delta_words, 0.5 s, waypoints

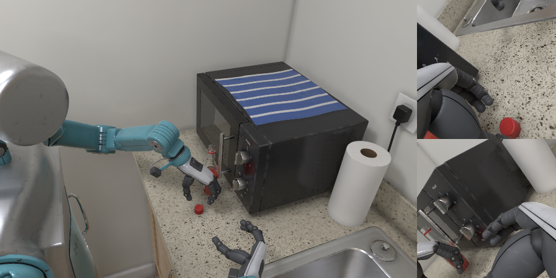R 73 652 525, -56 14 82, 82 0 57, 69, tips 15 5 125, 21 89 126, 4 89 126. L -6 707 695, -1 100 1, -99 -1 14, 46, tips 15 -17 125, 21 -77 125, 4 -77 126. Camera 1672, 2 58 81, 100 -3 0

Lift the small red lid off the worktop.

R right 0t500500500i500500500m500500500 L left 1 down 26 close 6t500498499i500502500m500502500
